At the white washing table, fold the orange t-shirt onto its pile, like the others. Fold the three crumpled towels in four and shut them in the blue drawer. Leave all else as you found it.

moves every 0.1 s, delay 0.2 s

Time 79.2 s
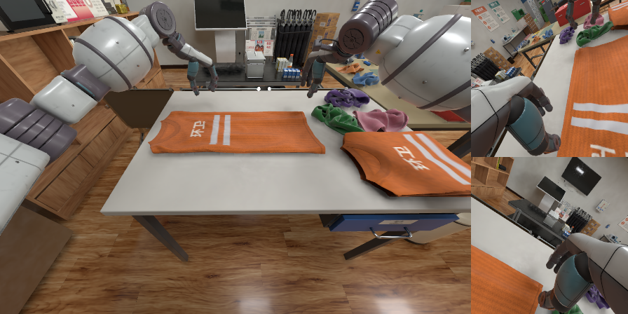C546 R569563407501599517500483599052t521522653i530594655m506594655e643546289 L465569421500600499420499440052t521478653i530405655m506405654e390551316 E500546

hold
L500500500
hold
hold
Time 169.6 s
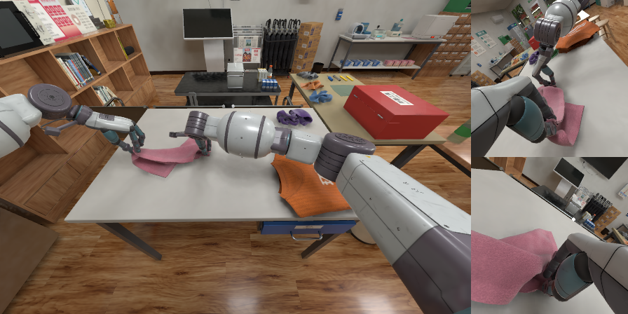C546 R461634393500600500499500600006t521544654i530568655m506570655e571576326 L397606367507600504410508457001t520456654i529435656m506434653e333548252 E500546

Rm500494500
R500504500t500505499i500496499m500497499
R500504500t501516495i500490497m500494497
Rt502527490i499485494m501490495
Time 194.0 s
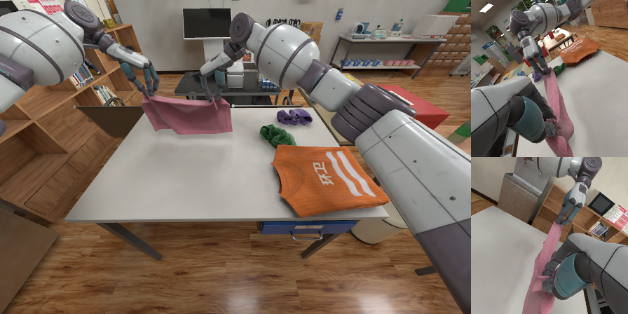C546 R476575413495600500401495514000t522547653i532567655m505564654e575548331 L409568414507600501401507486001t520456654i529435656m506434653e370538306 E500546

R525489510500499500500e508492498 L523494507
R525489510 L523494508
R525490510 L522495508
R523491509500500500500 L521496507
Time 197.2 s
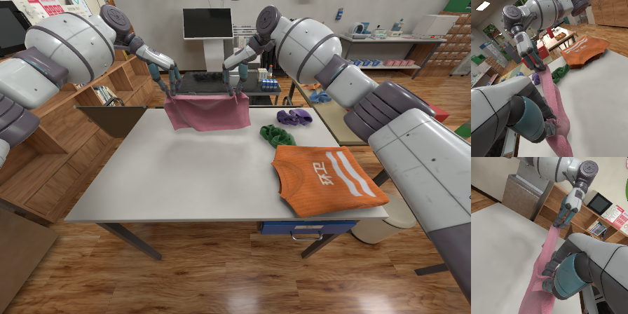C546 R497574420495600500401495512000t522547653i532567655m505563654e582547330 L428572420505600501401505487001t520456654i529435656m506434653e380539313 E500546

R500521490500498499500 L500522491500502501500
R499520489500499499500 L500521491
R500519488 L500519489500501501500e489506492
R500519486500499499500 L500519486
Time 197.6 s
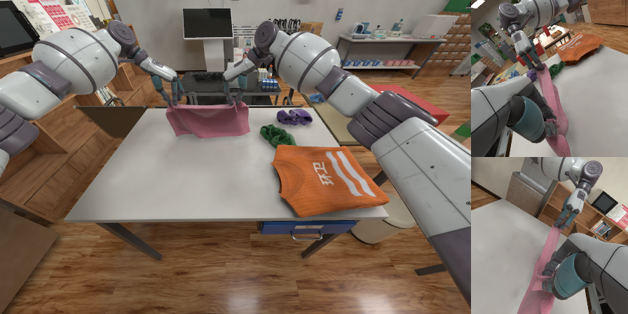C546 R497582417496600501401496510000t522547653i532567655m505563654e585551328 L429582416504600501401504489001t520456654i529435656m506434653e377543311 E500546

R500518483 L500518484
R500517482 L500519482
R500518481 L500517481500501501500
R500517481499499499500 L500518480
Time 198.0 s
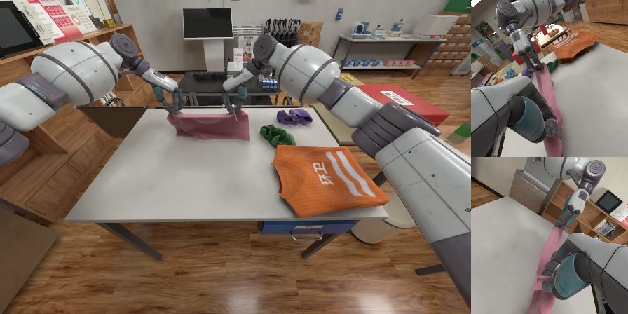C546 R496590411497600501400497509000t522547653i532567655m505563654e590557326 L429589411503600501401503490001t520456654i529435656m506434653e371547307 E500546

R500517480 L500516479
R500516479e515509492 L500516478499501500500
R500517478500499500500e516509491 L499516477e484504484
R501516478500499499500 L500516477
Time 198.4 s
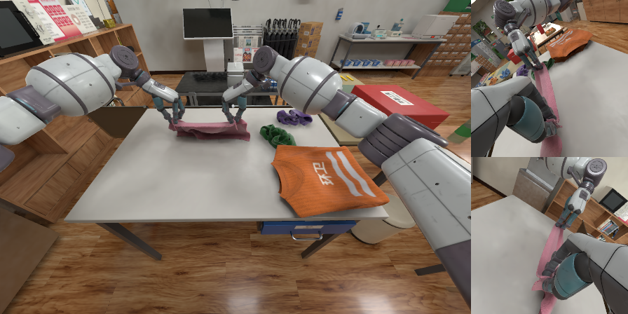C546 R496597403498600501400498508000t522547653i532567655m505563654e596562323 L429596402501600501400501491001t520456654i529435656m506434653e365551301 E500546

R500517477 L500516477
R500516478 L500516478500501501500
R500517479499499500500 L500515479
R500516480 L500516480
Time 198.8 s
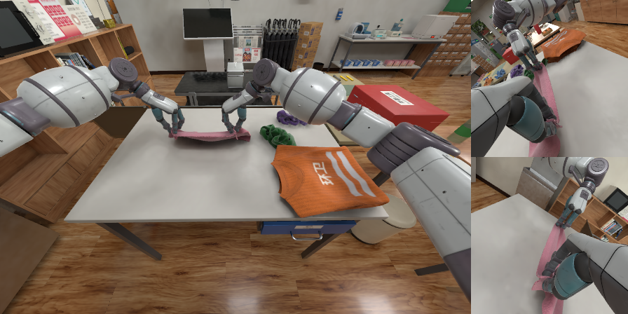C546 R497604394499600501400499508000t522547653i532567655m505563654e602566319 L429603393501600500400501491001t520456654i529435656m506434653e359553294 E500546

R500517480500499499500 L500517480
R500517480500499499500 L499517480499501500500
R500516481e511507492 L499517480e491502487
R501517481500499500500e511506492 L500516481500501500500
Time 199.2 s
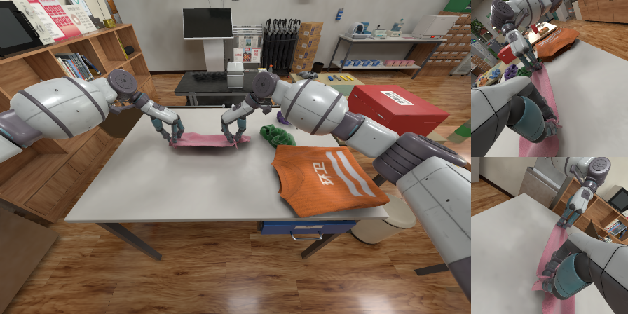C546 R496611385500600501400500507000t522547653i532567655m505563654e606570316 L429610385500600500400500492001t520456654i529435656m506434653e354556288 E500546

R501517480500498500500 L500516480500501500500
R501517480 L500517480
R500516481 L499516480500501500500
R500516480499499500500 L500516480
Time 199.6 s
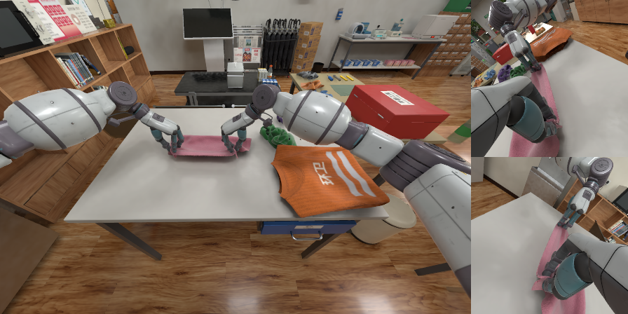C546 R497617377500600501400500505000t522547653i532567655m505563654e611573312 L429616377500600500400500494001t521456654i529435656m506434653e350557283 E500546

R501516480 L500516479500501500500
R501515479 L500515479500501500500
R500515478500499500500 L500514479
R500514479e509505491 L499513479499501500500e492499487
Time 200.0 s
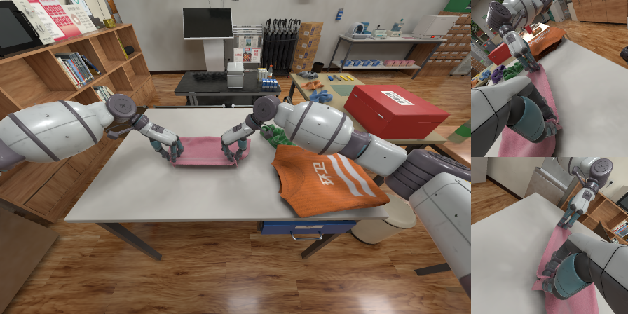C546 R497624369500600500400500504000t522547653i532567655m505563654e614577309 L429623369500600501400500495001t521456654i529435656m506435653e346559277 E500546

R501513481e509504492 L499512481e493498488
R501511483e508504492 L499511483
R501508487e505504494 L500509486
R500505491e504502496 L500505491
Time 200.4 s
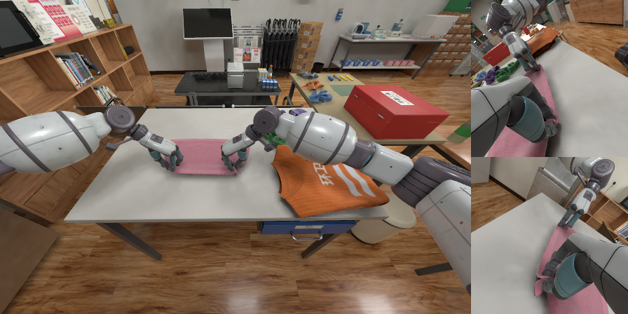C546 R497629361500600501400500503000t522547653i532567655m505563654e618580305 L429628361500600500400500496001t521456654i529435656m506435653e343559271 E500546

R501503495 L499502495
hold
hold
hold
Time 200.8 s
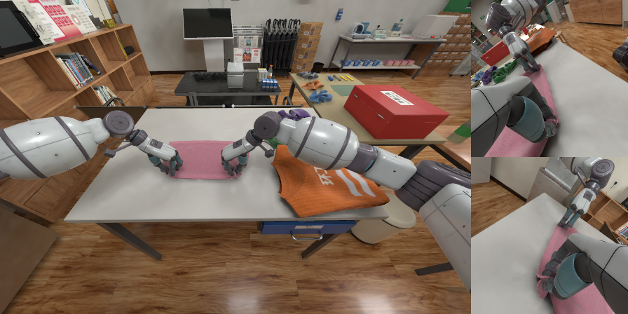C546 R497631358500600501400500503000t522547653i532567655m505563654e620581303 L429630357500600500400500496001t521456654i529435656m506435653e342559269 E500546

R501500500i497481492 L499500501t504470488i499523490
R502500500t501515494i498492496m501501498 L497500500t503482493i500511495m500498499
R503499500t500492499i499511499m501512499 L497500500t501505499i500487501m499483502
R504499500t500475501i500521500m501525501 L496500500t500521500i499475500m499476502
Rt500472501i500519499m501522500 L497500500t501525500i499476499m500479501
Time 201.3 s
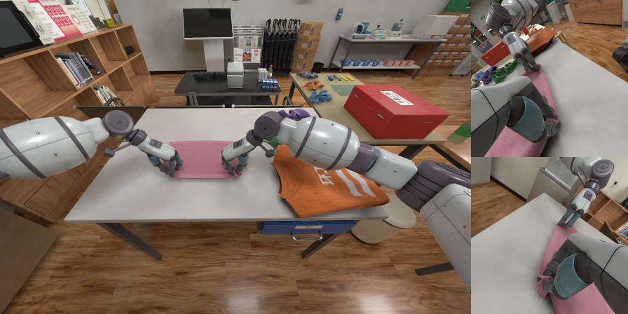C546 R498631358500600501400500503000t521547653i530569655m505565654e620581303 L428630357500600500400500496002t521455653i531434656m506433653e342559268 E500546

R503500500i500519500m500516501 L497500500t500521500i499483499m500484500
R502500500t500493500i500509500m500510500 L498500500t500508500i499491499m500492500
R503500500 L497500500m500496500
R503500500t500501500 L498500500t500499500
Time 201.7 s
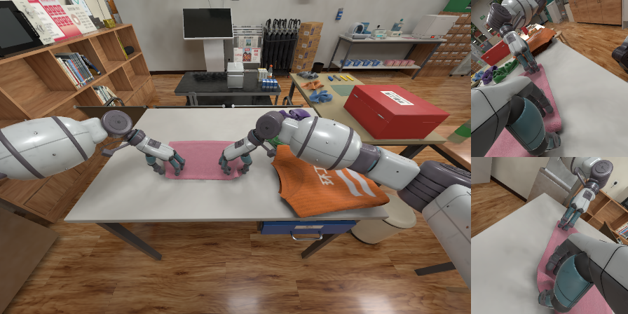C546 R499631358500600501400500503049t521521653i530592654m506589654e621581302 L427630357500600500400500496050t521478653i530409655m506407654e341559268 E500546

R503500500499500500500 L497500500
R503499500 L497500500
R503499501 L497500500
R503499500 L498500500
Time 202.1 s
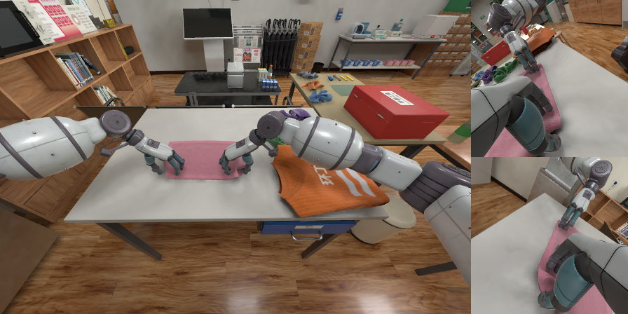C546 R500631358500600500400500503053t521522653i530594655m506594654e621580302 L426630357500600500400500496053t522478653i529406655m506405654e341559267 E500546

R503500500 L497499500
R503500500 L497499500
R503500500 L497500500
R503500500500499500500 L497500500
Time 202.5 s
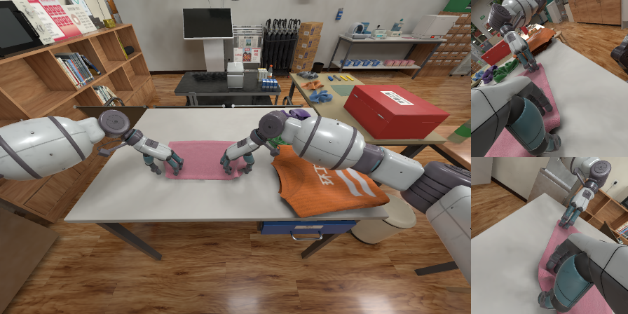C546 R501631358500600500400500503052t521522653i530594655m506594654e622580301 L425630357500600500400500496053t522478653i529406655m506405654e341559267 E500546

R503500500 L497500500
hold
hold
hold
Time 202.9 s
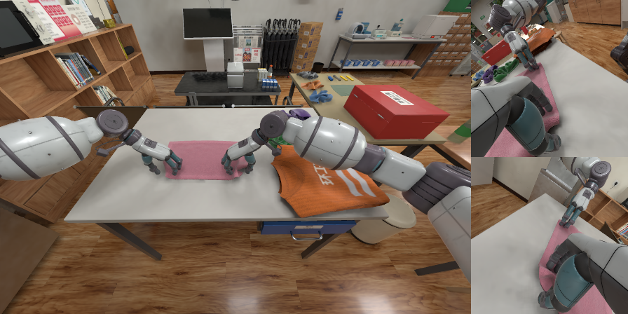C546 R502630358500600500400500502052t521522653i530594655m506594654e623580301 L424630357500600500400500496053t522478653i529406655m506405654e340559266 E500546

R501495500500501500500 L499495500
R502490500500502500500 L498490500500499500500
R503482500500503500500 L498482501501497499500
R503478500500504500500 L497478501501496499500
R503476501500506500500 L497476501500494500500
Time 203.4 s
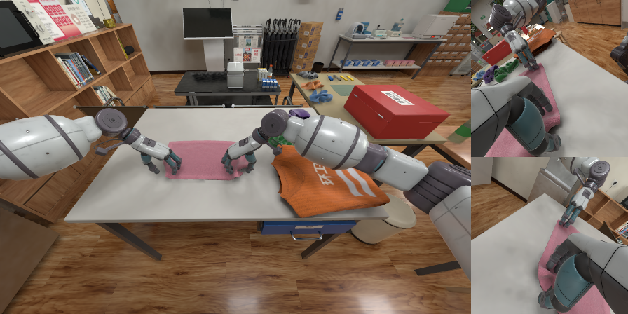C546 R503629358500600500400500504052t521522653i530594655m506594654e623579300 L423628357500600500400500495053t522478653i529406655m506405654e340558266 E500546

R503479501500508500500e507488499 L497479502500493500500
R503482503500510500500e508488498 L497482503500490500500
R503484504500513501500 L497484504500487500500
R502486504500514501500 L498486504500486500500
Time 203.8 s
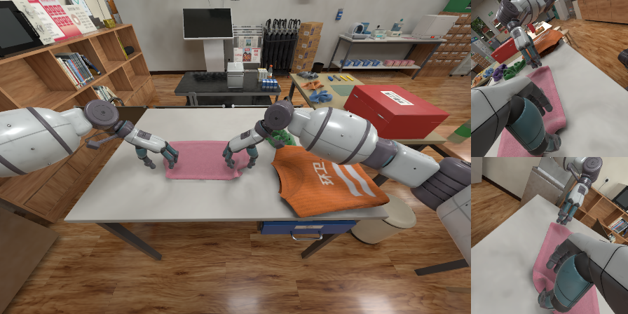C546 R504620358500600500401500512052t521522653i530594655m506594654e626576301 L422619358500600500401500488053t522478653i529406655m506405654e338555263 E500546

R502487505500514500500 L499487505500486500500
R501487506500514500500 L499487506500486500500
R501488508500515500500 L498488507500485500500e496491494
R501490508500515500500 L498489507500485500500
